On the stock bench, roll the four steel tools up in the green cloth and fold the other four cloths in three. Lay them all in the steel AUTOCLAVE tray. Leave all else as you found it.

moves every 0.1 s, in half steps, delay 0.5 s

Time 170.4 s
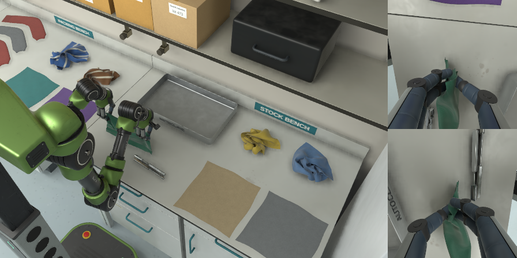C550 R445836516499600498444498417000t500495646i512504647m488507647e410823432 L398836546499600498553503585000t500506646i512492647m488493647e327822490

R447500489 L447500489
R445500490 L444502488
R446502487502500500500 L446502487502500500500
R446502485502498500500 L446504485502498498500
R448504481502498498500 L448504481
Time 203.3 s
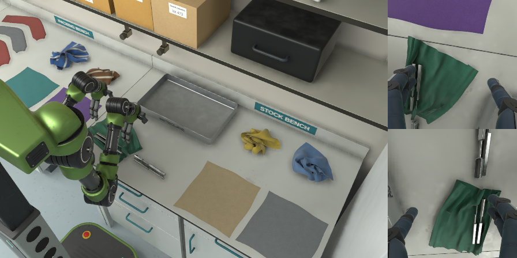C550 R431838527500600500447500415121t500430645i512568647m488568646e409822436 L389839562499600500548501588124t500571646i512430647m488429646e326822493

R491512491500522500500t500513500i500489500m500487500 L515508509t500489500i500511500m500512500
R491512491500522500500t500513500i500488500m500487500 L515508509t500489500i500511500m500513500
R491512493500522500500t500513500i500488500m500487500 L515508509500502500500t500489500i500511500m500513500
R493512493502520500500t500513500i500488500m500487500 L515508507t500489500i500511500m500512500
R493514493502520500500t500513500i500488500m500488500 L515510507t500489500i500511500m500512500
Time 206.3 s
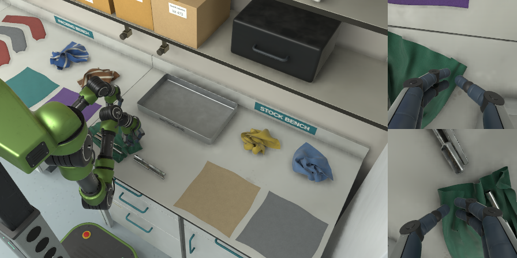C550 R428855522500600500409500457008t500487645i512512646m488512647e406823432 L401853570500600499552500585008t500513646i512488647m488488647e331820497

L500506498
hold
hold
hold
R498500498
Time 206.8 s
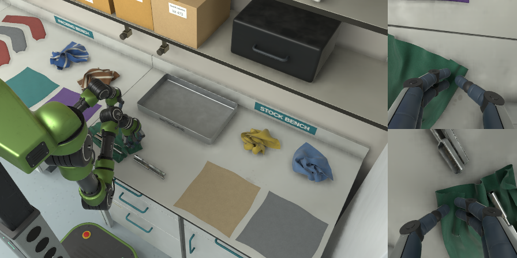C550 R428858522500600500408500460008t500487645i512512647m488512647e406823432 L401857570500600500553500585008t500513646i512488647m488488647e331820497

L500500498
R498502498 L500502498
hold
R500502498 L498504498
hold
R500502498 L498504498
hold
L500502498
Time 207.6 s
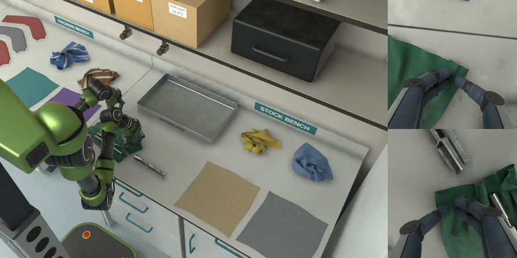C550 R428858522500600500408500460008t500487645i512512647m488512647e406823431 L402858570500600500553500585008t500513646i512488647m488488647e331820497

hold
hold
hold
hold
R500500498 L498500498
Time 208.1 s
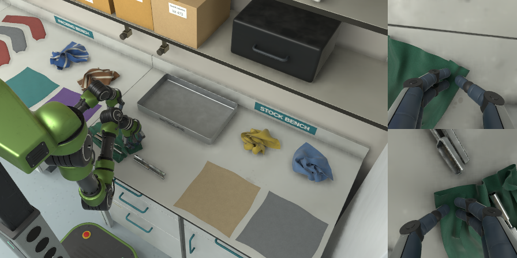C550 R428859522500600500408500460008t500487645i512512647m488512647e406823431 L401859570500600500553500585008t500513646i512488647m488488647e330820496

R500502498 L498502498
hold
R498502498 L500504498
R498502498
R500502500 Li500499500
R506502501500498500500
R514502501500496500500 L500502500
R520502502500494500500 Li500499500
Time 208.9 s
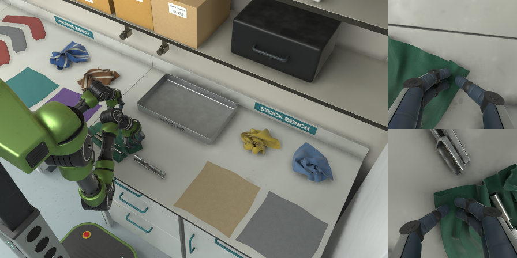C550 R428859522500600500408500460008t500487645i512512647m488512647e406823431 L401859570500600500553500585008t500513646i512489647m488488647e330820496

R524502502500492498500
R524500502500490498500i500501500 L500500498
R524500504500490498500
R525500506500490500500
R525500506500490500500 L498502498
R525500508502488500500
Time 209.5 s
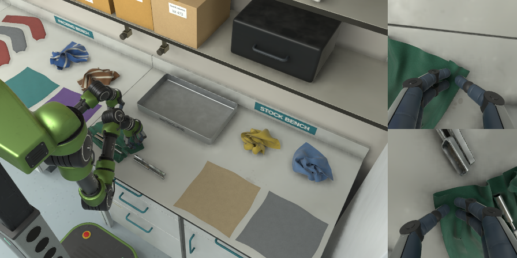C550 R430860523500600500409500458008t500487645i512512647m488512647e407823431 L402859570500600500553500585008t500513645i512488646m488488647e330820497

R523500508502486500500
R523500510502484500500 L498500498m500500499
R521500512500484498500
R521500512500482498500t500500501 Lt500501500
R519500512500482498500 L500502498m500500501
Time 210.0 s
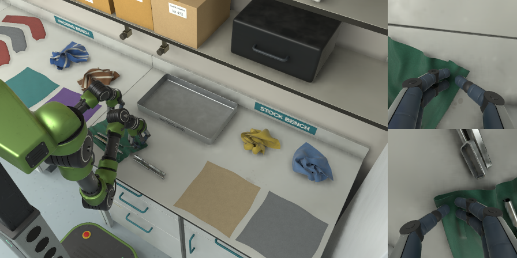C550 R435859524500600500413500451008t500487645i512513647m488512647e407823432 L402859570500600500553500585008t500513645i512488646m488488647e330820496

R519502512500482500500i500499501 Lm500500501
R518502514500482500500i500499500
R518502516500480500500i500499500m500499499
R516500516500482500500t500499500
R511500511500486500500 Lm500499500
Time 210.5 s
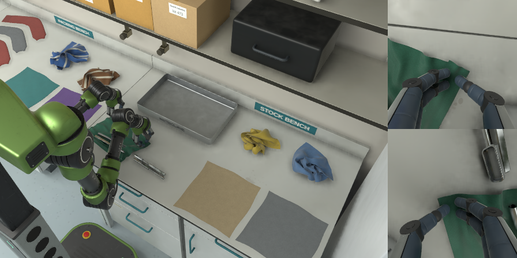C550 R439859526500600500419500441008t500487646i512512646m488512647e408823433 L401859570500600500553500585008t500513645i512488646m488488646e330820496

R507500505
Rm500501501 Li500500501
Lt500500501
hold
hold
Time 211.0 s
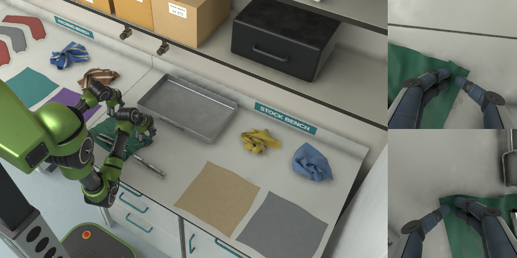C550 R442859529500600500426500433007t500487646i512512647m488511646e409822435 L401859570500600500553500585008t500513645i512488646m488489646e330820496

R500500500 L498502500
R501500508502496500500 L494502503498498500500
R500500518502492500500i500501500 L490500505498496500500
R501500528502490500500 L487500509500492500500t500501500
R501500534500488500500 L485502514500490500500i500499500
R502500536500486500500 L486502516500488500500
R504500536500486500500 L486502518500488500500
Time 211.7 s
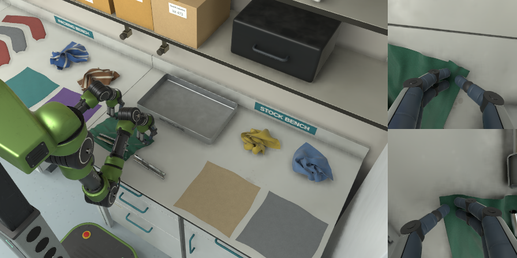C550 R443859530500600500428500431008t500487646i512512647m488512647e410822436 L401859570500600500553500585008t500513646i512488647m488488646e330820496

R504500536502486500500 L486500518500488500500
R504500536502486500500 L486500520500486500500
R504500536502486500500 L488500519500484500500
R506500536500486500500i500499501 L490502521500484500500
R506500536500488500500 L492502521500484500500
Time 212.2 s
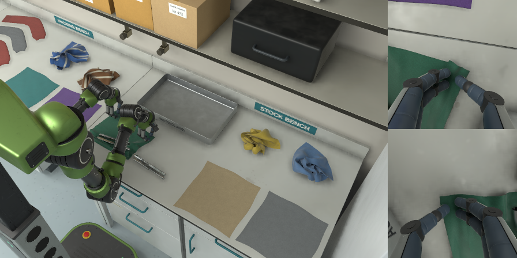C550 R443859536500600500433500426008t500487646i512512646m488512647e411821440 L399859572500600500548500588008t500513646i512488647m488488646e330820497

R508500535500488500500 L494500523500486500500
R507500533502488500500 L496500521500486500500
R507500529502490500500 L498502518500488500500
R504502520502492500500i500500499
L499502506i500501499
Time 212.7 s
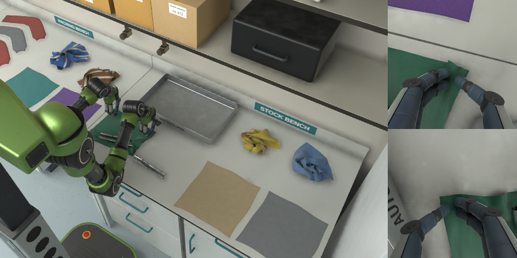C550 R444859543500600500441500420008t500487646i512512647m488512647e412820446 L397859576500600500539500592008t500513645i512487647m488488646e331820499

L498502502500498500500
R500500500i500501500 Lt500502500
hold
hold
R500488498 L500486500t500507501i500494501m500495500
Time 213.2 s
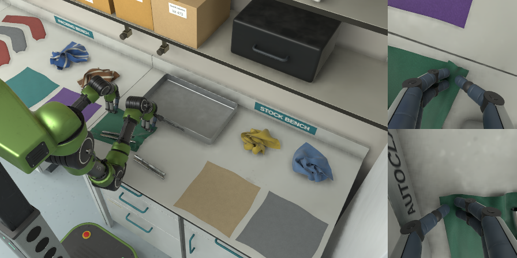C550 R446859549500600500446500416008t500487646i512511647m488512647e414818451 L397859579500600499532501595008t500513645i512487647m488488646e333819501

R500474498i500500501 L500472498t500517500i500484500m500484500
R500458496 L499454494500498500500t500524500i500480501m500479500
R497448490 L496444484t500514500i500486500m500485500
R494444477 L495442466502496500500t500505500m500493500
R492444459498500500500 L490444445502494500500
R488448439 L488450423t500498500
R484452425 L484456407500494500500
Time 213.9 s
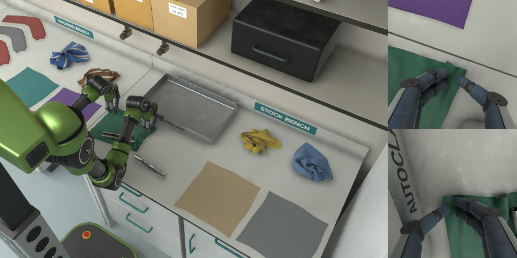C550 R446858549500600501447501415008t500487646i512512646m488512647e414818452 L397858580500600499531501595020t500520646i512483646m488483646e333819501

R479460416 L484466399500494500500
R477468412 L483474395500494500500
R477476412 L485484397498494500500
R476482418 L486488403498494502500
R479488428 L487494413
